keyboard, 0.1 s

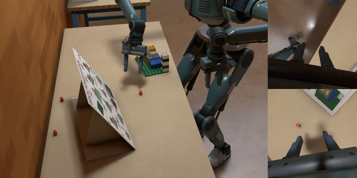R -45 885 1412, -14 91 -40, -94 0 33, 58. L 283 810 1168, 0 100 0, -96 0 -29, 39. Base. Camera 977, -3 58 82, 100 4 0

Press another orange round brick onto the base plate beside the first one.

R> d9 f4 s17
